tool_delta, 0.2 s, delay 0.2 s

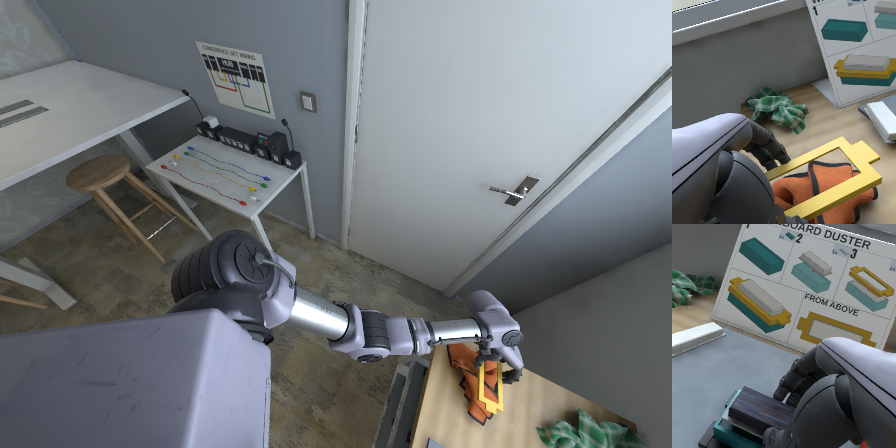R 249 799 -323, 21 93 29, 88 -5 -48, 27, tips 15 26 124, 22 67 125, 5 67 125, -11 40 60, -27 38 54. L 441 761 58, -14 94 -32, -91 0 42, 52, tips 15 -14 124, 24 -81 125, 5 -81 125, -12 -43 56, -28 -40 50. Base. Camera 870, 0 79 61, 100 0 0

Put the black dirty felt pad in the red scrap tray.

R475518460509501476485t501502500i500498500m500499500r500502499l500501499 L500500500500500500485t505454484i498525494m500525493r500500500l500500500 B500500500
